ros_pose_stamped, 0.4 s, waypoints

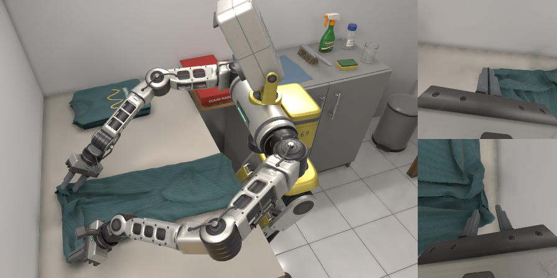R 716 -63 838, 70 25 -67, 64 21 74, 36. L 691 217 842, 81 -7 -59, -9 -100 0, 2. Base. Camera 423 779 1748, -18 -71 -68, -97 25 -1
right_pose: {position: {x: 0.7155, y: -0.0635, z: 0.8383}, orientation: {x: 0.533, y: 0.743, z: 0.333, w: 0.230}}
right_gripper: {position: 0.0361}
left_pose: {position: {x: 0.6911, y: 0.2170, z: 0.8421}, orientation: {x: 0.890, y: -0.042, z: 0.454, w: 0.020}}
left_gripper: {position: 0.0019}
base: {forward: 0.0000, left: 0.0000, turn_left: 0.000}

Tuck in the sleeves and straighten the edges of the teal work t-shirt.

right_pose: {position: {x: 0.7404, y: -0.0548, z: 0.8147}, orientation: {x: 0.529, y: 0.745, z: 0.332, w: 0.234}}
left_pose: {position: {x: 0.6911, y: 0.2170, z: 0.8422}, orientation: {x: 0.890, y: -0.043, z: 0.454, w: 0.020}}
left_gripper: {position: 0.0035}
base: {forward: 0.0001, left: 0.0000, turn_left: 0.000}
